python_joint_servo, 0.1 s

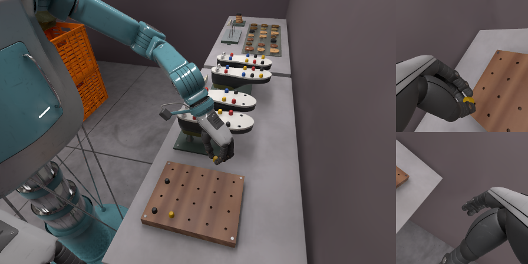R joints 29 34 -29 137 24 -107 46, 407 -196 240, 0 0 -100, 100 0 0, 96, tips 15 -12 123, 21 106 124, 4 106 125. L joints 45 38 -56 96 35 -60 32, 529 177 114, 0 0 -100, -95 31 0, 8, tips 15 -33 125, 24 -56 125, 6 -55 126. Torso joints 402. Base. Camera 627 -218 586, -26 68 -68, 94 34 -1
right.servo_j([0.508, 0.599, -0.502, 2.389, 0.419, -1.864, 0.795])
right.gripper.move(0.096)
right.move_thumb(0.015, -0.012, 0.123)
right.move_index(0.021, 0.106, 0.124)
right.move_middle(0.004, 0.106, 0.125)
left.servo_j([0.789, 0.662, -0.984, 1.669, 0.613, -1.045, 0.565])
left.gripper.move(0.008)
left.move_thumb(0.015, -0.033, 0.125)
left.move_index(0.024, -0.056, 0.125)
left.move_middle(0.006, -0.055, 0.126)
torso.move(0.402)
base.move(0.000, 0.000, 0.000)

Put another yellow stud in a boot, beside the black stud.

left.servo_j([0.797, 0.756, -0.926, 1.674, 0.681, -1.050, 0.552])
left.gripper.move(0.000)
left.move_thumb(0.014, -0.040, 0.123)
left.move_index(0.023, -0.052, 0.124)
left.move_middle(0.006, -0.052, 0.124)
